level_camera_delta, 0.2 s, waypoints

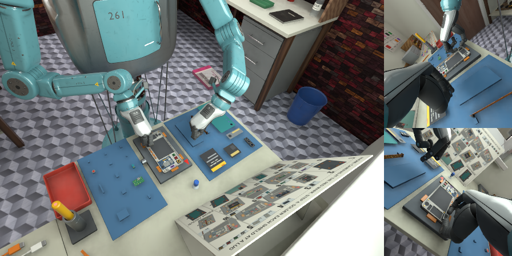R -112 618 431, 0 100 0, 57 0 -82, 5, tips 18 32 106, 18 61 108, 6 43 67. L 73 590 448, 0 100 0, 76 0 66, 0, tips 21 -44 80, 17 -47 124, 6 -44 74. Base. Camera 641, 7 77 63, 100 -9 0

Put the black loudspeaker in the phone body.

R499502500500505500496t500502499i500497499m500500500 Lt500500500i500500501m500500500
